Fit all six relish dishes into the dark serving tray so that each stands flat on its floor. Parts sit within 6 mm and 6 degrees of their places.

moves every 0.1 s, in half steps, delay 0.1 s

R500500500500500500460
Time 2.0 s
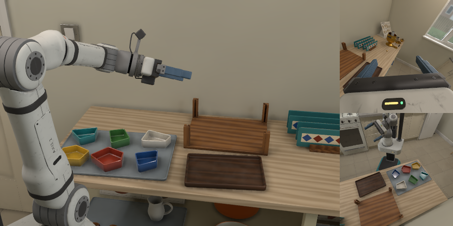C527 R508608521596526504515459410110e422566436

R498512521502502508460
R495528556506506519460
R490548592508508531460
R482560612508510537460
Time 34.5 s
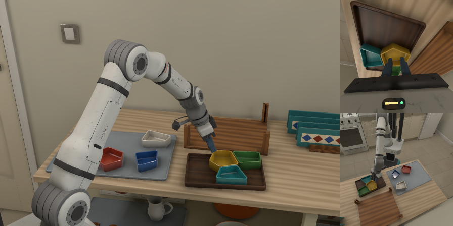C527 R524698571535593510471500596022e463587504

R372500522500484502500
R374500522498484502500
R374500522498482502500
R372500522498482502500
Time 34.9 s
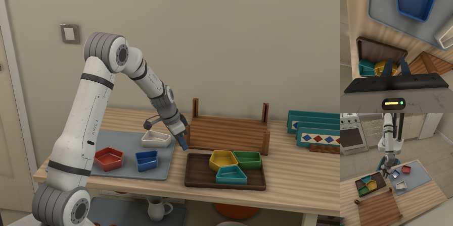C527 R501699575533593513462500593022e451583504

R372500522499482504500
R372500522498484502500
R374500522498484502500
R372500522498484502500
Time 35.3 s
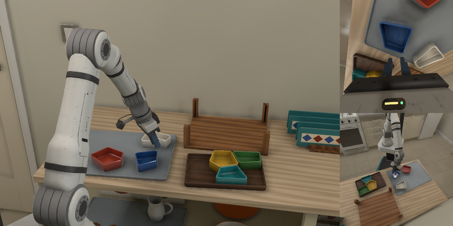C527 R472699579530594517450501587022e440580504

R374500522498482502500
R374502522500482502500
R374504522500482502500
R380508520498484502500
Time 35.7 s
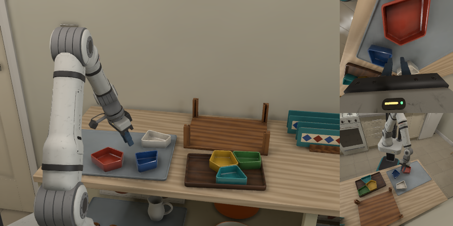C527 R446699583527594520440500580022e429580505

R393514518498486502500
R417520513498490502500
R445526509500492502500
R469524506
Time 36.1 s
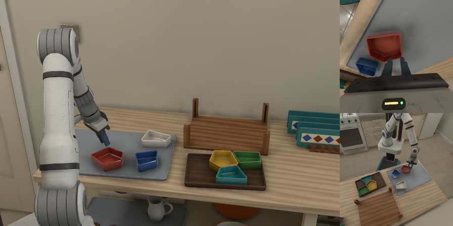C527 R429703586525595521434501575022e422583509

hold
hold
hold
hold
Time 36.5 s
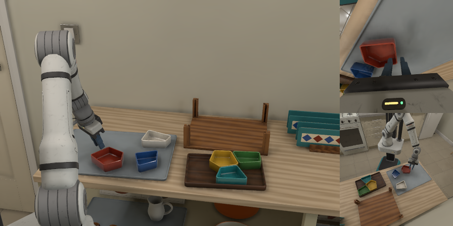C527 R427704587524595521433500574022e421583510

R500518500
R500536498498500502500
R500544498
R502536500
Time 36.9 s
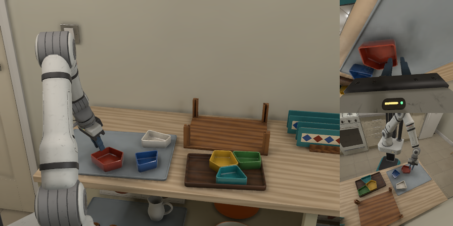C527 R427710586523595521433500574022e421586513

R500520500
hold
R500500500
hold
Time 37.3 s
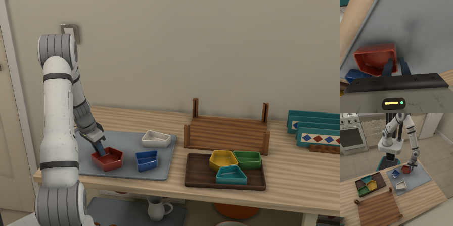C527 R427713586523595521433500574022e421587515

hold
R500500500500500500478
hold
hold
hold
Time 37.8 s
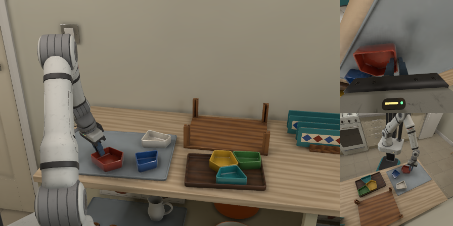C527 R427713587523595521433500574004e421587515

hold
hold
R500476500
R500434500
R519406492500494500500
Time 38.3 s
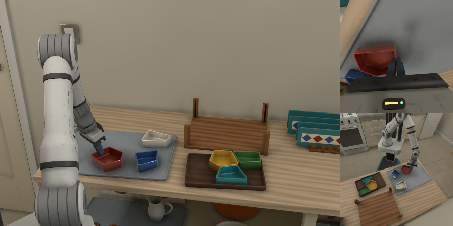C527 R427710587523595521433500574004e421585512

R553406479500486500500
R591434465500478500500
R614462456500472498500
R623484453500468498500
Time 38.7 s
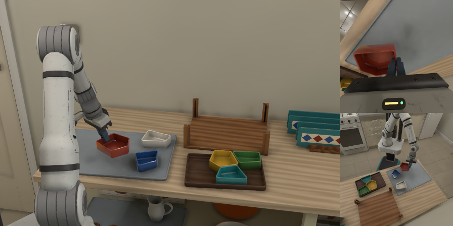C527 R440694582520595524425499566004e429576498

R625494452498468498500
R627498450498468500500
R627498450500468498500
R627498452500468498500
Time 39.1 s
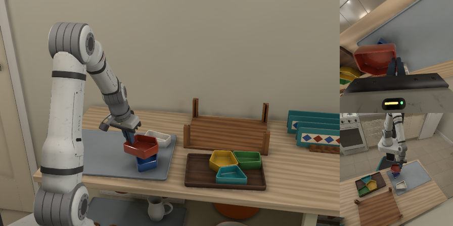C527 R465693572514595527412499548004e440574491

R625498450500468498500
R625500450500468498500
R625502450500468498500
R619508453500468498500
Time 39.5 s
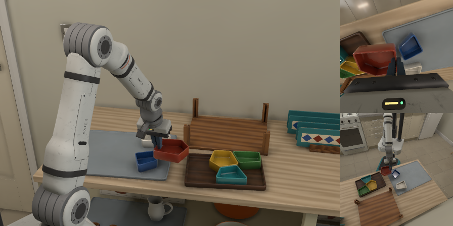C527 R493693561507595531403499525004e452575488

R608518458500472498500
R579526468500478498500
R545532481500486498500
R519528492
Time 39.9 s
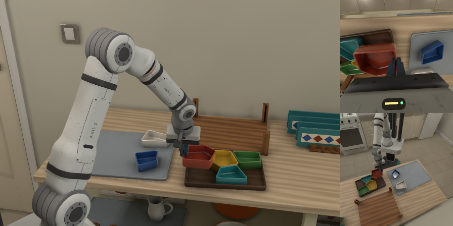C527 R510697555503595531401500511004e463579488

R505516497
R502506500
hold
hold
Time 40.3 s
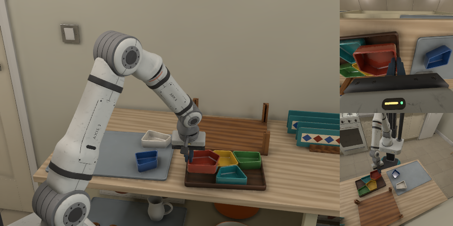C527 R511701555503595531400500509004e465580490

hold
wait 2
R497502496
R495506495
R495516495
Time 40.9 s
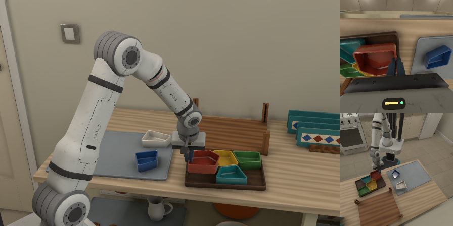C527 R511702554503595531400500509004e465580490

R497526496500498498500
R500534498
R500534500
R500530500
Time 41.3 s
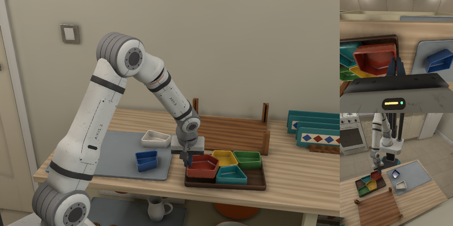C527 R511708554503595531400501509004e468582492

R500524498
R500516498
R502510498
R500506498
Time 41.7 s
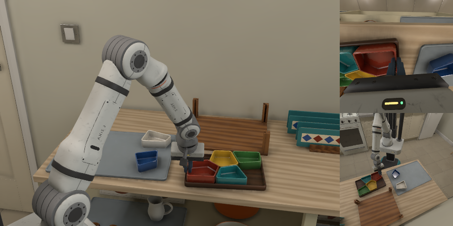C527 R511712554503595531400501509004e469584494

hold
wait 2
R500500498500500500518
hold
hold
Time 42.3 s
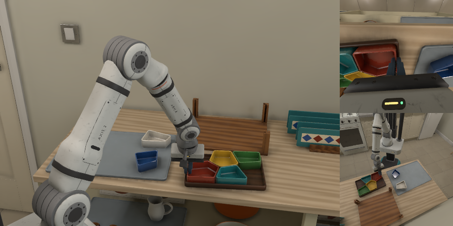C527 R511713554503595531400501508007e470584494

hold
hold
hold
R500480500
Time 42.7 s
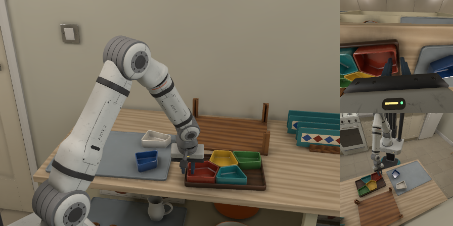C527 R511713554503595531400501508022e470584494

R498446502
R476426511500496500500
R436430525498490500500
R400454539496482501500
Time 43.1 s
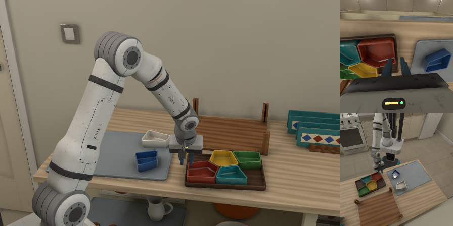C527 R505701556503595531400501506022e462579490

R383474546496478503500
R379492547498478502500
R379500547498478500500
R386506544498480500500
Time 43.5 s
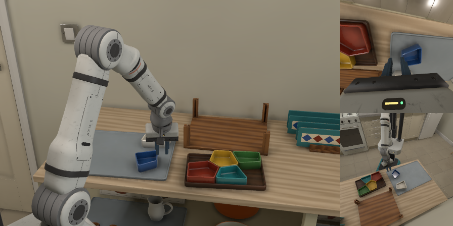C527 R481698565498596529400501491022e451576492

R398512539498482502500
R420518530498486502500
R447526521498490500500
R472522512500494500500
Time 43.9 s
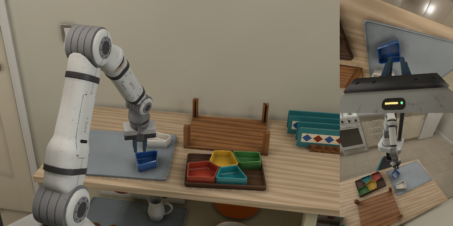C527 R464702572495596527402500480022e446577497

R489512504
hold
hold
R500500500
R500504500
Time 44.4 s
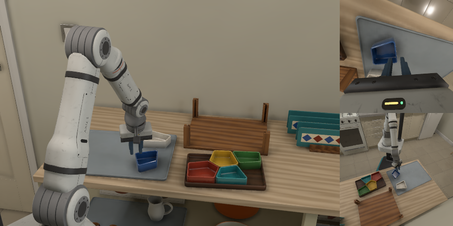C527 R463703572494596527402500479022e445578498

R500522498
R500542498500498500500
R500550500
R500544500
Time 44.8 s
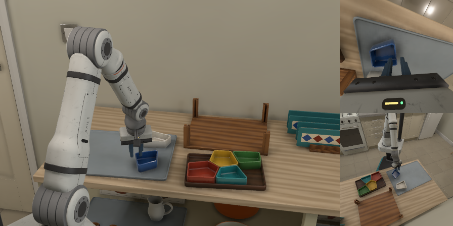C527 R463710572494596527402500479022e447581503

R500526500
hold
hold
hold
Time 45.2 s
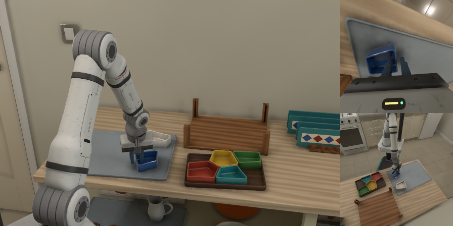C527 R463713572494596527402500479022e448582505

R500500498500500500478
hold
hold
hold
hold
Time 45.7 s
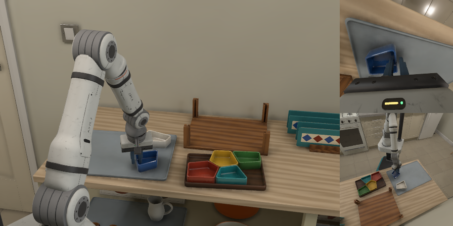C527 R463713572494596527402500479004e448582505

hold
R500476500
R500434502
R521404504500504500500
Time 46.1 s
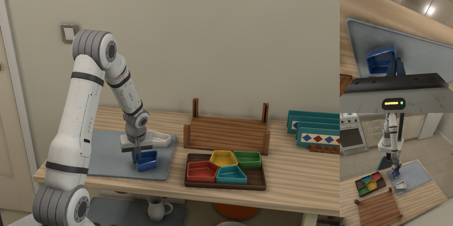C527 R463710572494596527402500479004e447580501

R558406505500510500500
R598434511500516500500
R623466514500522500500
R635488513500524498500
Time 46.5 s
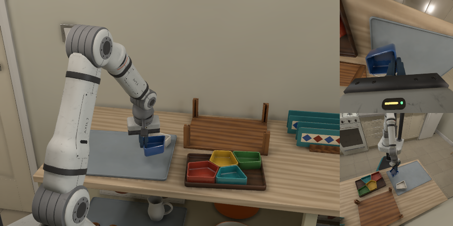C527 R476694573495596527401499486004e450577495

R639500512500524498500
R631508510502522498500
R616518509502522500500
R587526507500516500500
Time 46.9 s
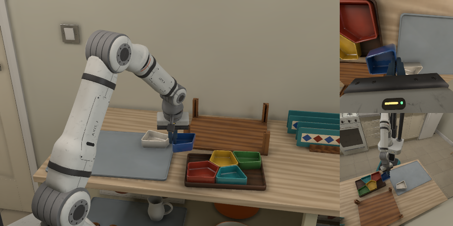C527 R506695576500596528400499504004e463584499

R552532504500510498500
R521530502
R504518501
R500506500
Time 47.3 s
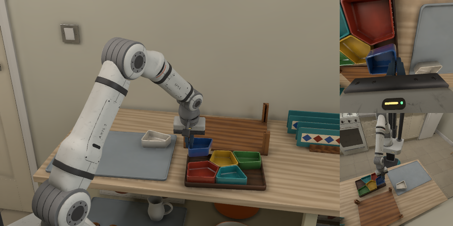C527 R513700577502596528400500509004e467588503

hold
hold
hold
R500506500
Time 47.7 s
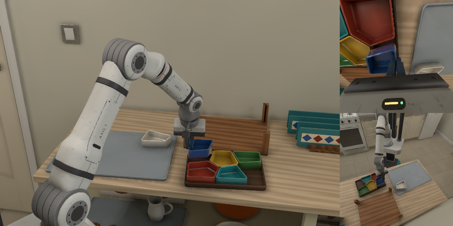C527 R513701577502596528400500509004e467588503

R500512500
R500522500502502500500
R500526498
R500532498
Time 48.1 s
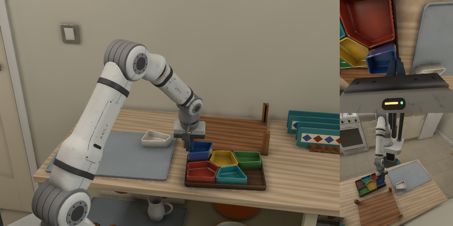C527 R513706577502596528400500510004e469590504

R500532500
R500530500
R500524500
R500518500
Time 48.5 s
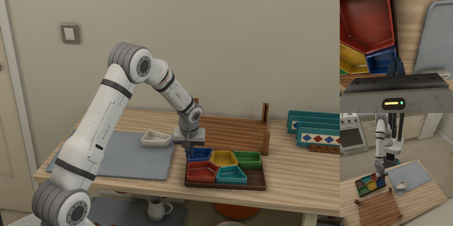C527 R513711577502596528400500510004e471593506

R500514498
hold
R500504498
R500504498500500500500
hold
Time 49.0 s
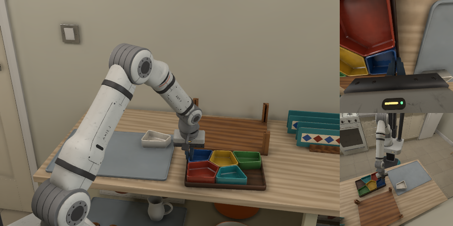C527 R513713577503596528400500510004e471593507

hold
R500504498500500500518
hold
hold
hold
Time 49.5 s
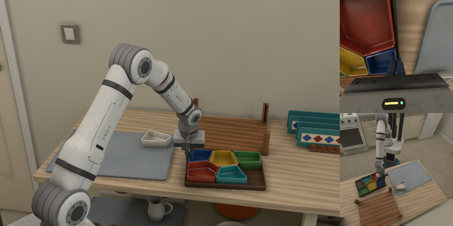C527 R513713577503596528400500510012e471593507

R500500500
hold
R500480500
R498446502
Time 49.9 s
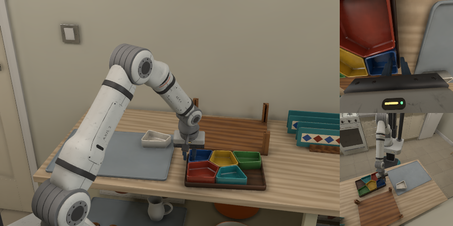C527 R513711577503596528400500510022e471593507

R486424521502508500500
R462430555504520499500
R439454584506530499500
R428478598508536498500
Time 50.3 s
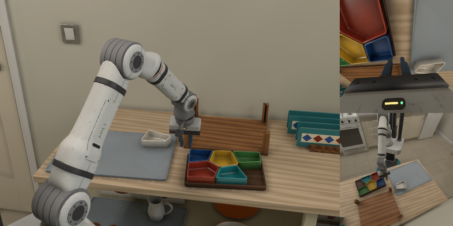C527 R504699588508595530403500524022e463588506

R430496596508536498500
R438510586508534498500
R452518567507526496500
R468528543506518499500
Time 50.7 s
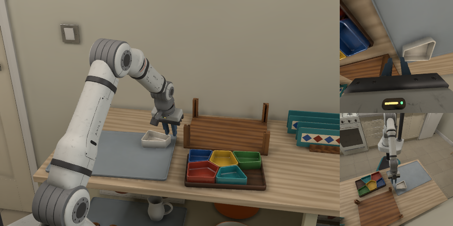C527 R494700603515593532410500543022e455592515

R482524524
R494514509500504500500
hold
hold
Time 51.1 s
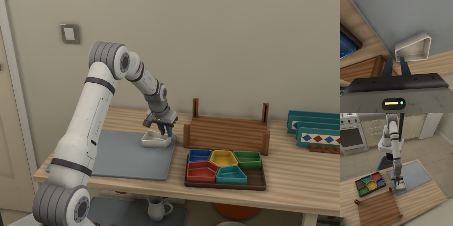C527 R491703606517593532411500547022e454595518

hold
R502520498
R502538498502500500500
R500548500
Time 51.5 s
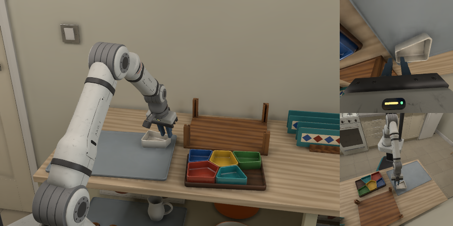C527 R492707606517593533411500547022e455596519

R500536500
R498520500
R500508500
hold
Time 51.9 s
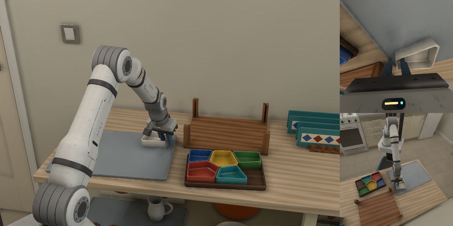C527 R492712606517593533411500547022e456598521

hold
R500498500500500500478
hold
hold
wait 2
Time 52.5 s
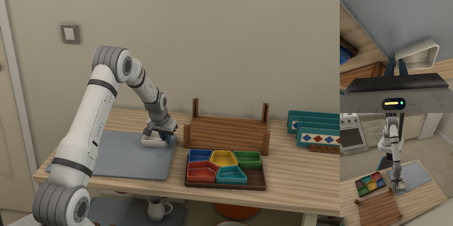C527 R492712606517593533411500547005e456598521

hold
R500494498
R500458500
R503418495500502502500
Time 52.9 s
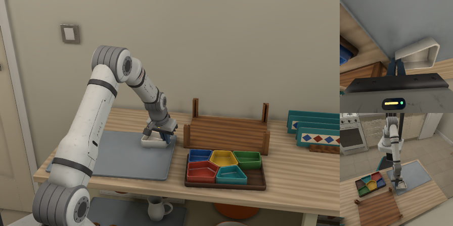C527 R492710606517593533411500546004e455597520

R520402467500512502500
R540418435500524500500
R560448406500536500500
R570472392500542500500
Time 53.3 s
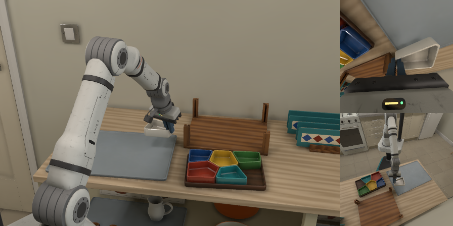C527 R500693592523593529421500562004e455587509

R579490386500544500500
R584496389500544500500
R588500392500546500500
R593500395498546500500
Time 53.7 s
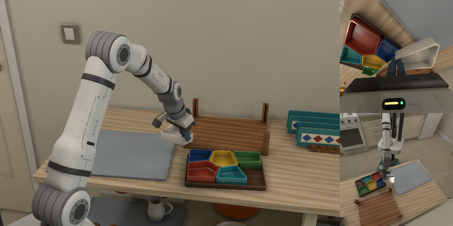C527 R515693573529593523441499581004e459582499

R599500402498546500500
R604500409500546500500
R610502416500546498500
R615502422500546498500
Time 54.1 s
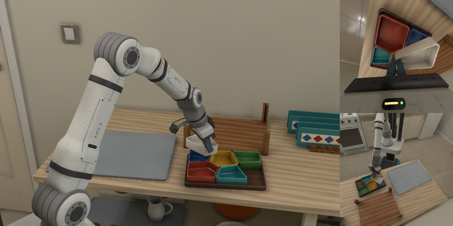C527 R536693554535593512469500595004e466582494

R618504429500546500500
R617508433500544500500
R609514443500540500500
R591522455500532498500
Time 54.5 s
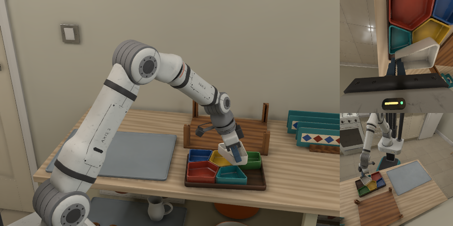C527 R559694541536593500499500600004e478589492

R561528471500522498500
R532532485
R509522496502504500500
R502512500
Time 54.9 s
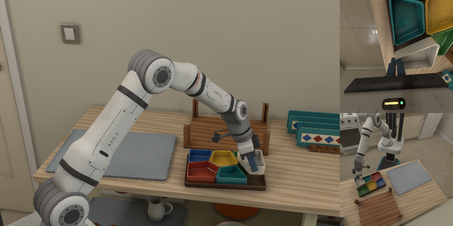C527 R567700537536593496509500600004e485594494

R500502500
hold
hold
R502502500
R504510499
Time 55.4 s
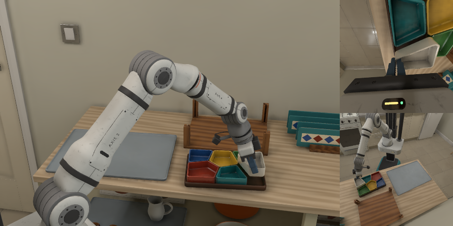C527 R567701537536593497510500600004e485594494

R502520500
R500526500
R498532500
R500534500
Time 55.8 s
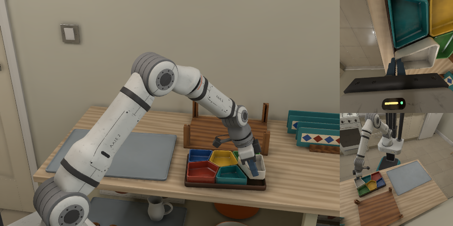C527 R568705537536593497510500600004e487597495

R500530498
R500524498
R498516500
R500514500
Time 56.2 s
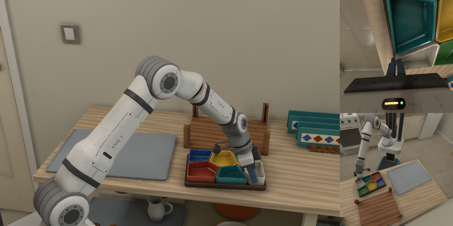C527 R568711537536593497510500600004e489599496

hold
hold
R500504500500502500518
hold
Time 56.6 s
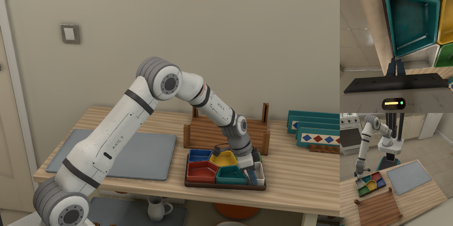C527 R568712537536593497510500600005e489600496

hold
hold
R500492498
R500460500
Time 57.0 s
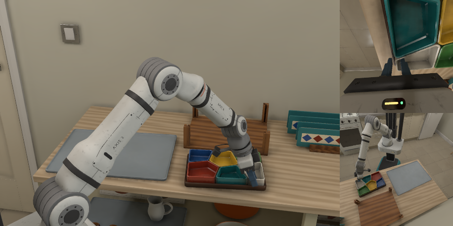C527 R568713537536593496510500599022e489600496

R498422498
R484388491
R467382480
R449394470
